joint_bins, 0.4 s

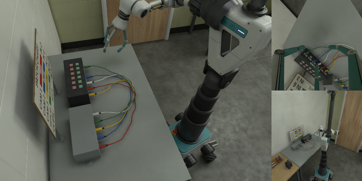R joints -48 55 45 141 54 -82 -71, 357 -514 165, 40 -10 -91, -3 99 -12, 100, tips 0 -56 200, 49 28 199, -48 28 200. Torso joints 402. Base. Camera 736 369 920, -35 -53 -77, -86 51 4

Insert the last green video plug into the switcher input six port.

133 121 130 132 129 119 124 146 128 128 128 128 128 128 128 128 128 129 128 128 128
